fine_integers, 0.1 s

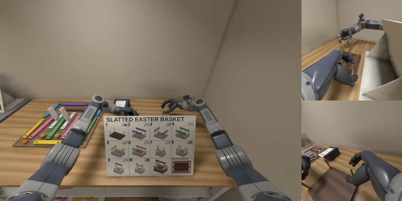R 700 -92 112, -11 79 -61, 97 22 11, 36, tips 15 21 124, 23 72 125, 6 72 125, -10 40 66, -22 39 60. L 573 104 113, -48 -48 -73, -59 80 -14, 36, tips 15 -22 125, 24 -73 125, 7 -73 125, -10 -40 66, -21 -39 60. Base. Head 0 37. Camera 122 0 632, 79 0 -61, 0 -100 0
70035,-9170,11159,-14325,-18834,-8224,3599,1507,2138,12414,2346,7228,12525,598,7247,12502,-1006,4002,6623,-2161,3891,5968,57263,10443,11251,7010,-23457,4578,3595,1506,-2160,12476,2377,-7252,12522,678,-7258,12531,-953,-4046,6643,-2072,-3902,5975,0,0,0,3,6517

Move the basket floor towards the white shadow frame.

70093,-9177,9657,-14340,-18841,-8218,3623,1523,2145,12416,2343,7234,12523,594,7170,12519,-1011,3994,6616,-2126,3890,5953,57210,10454,9770,7021,-23478,4573,3600,1468,-2147,12455,2373,-7205,12530,683,-7276,12536,-959,-4066,6639,-2135,-3898,5972,7,-17,-2,3,6517
